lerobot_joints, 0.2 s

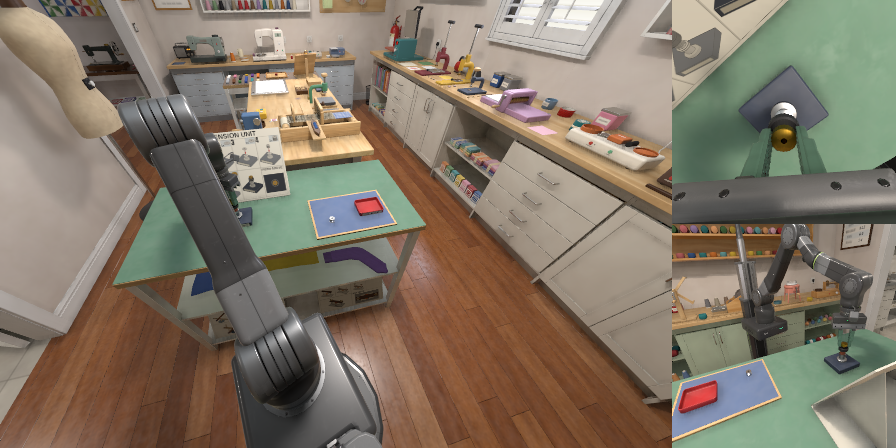R joints -6 53 59 0 69 -126, 695 4 108, 0 0 -100, -74 -67 0, 26. Torso joints 452. Base. Camera -95 -38 675, 61 -33 -72, -47 -88 0
{"j1.pos": -6.2, "j2.pos": 53.0, "j3.pos": 58.5, "j4.pos": 0.1, "j5.pos": 68.6, "j6.pos": -125.7, "grip.pos": 24, "t1.pos": 452.2, "forward.pos": 0.0, "left.pos": 0.0, "turn_left.pos": 0.0}

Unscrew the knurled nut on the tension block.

{"j1.pos": -6.2, "j2.pos": 52.8, "j3.pos": 58.5, "j4.pos": -0.1, "j5.pos": 68.8, "j6.pos": -153.6, "grip.pos": 20, "t1.pos": 452.4, "forward.pos": -0.2, "left.pos": 0.1, "turn_left.pos": 0.0}
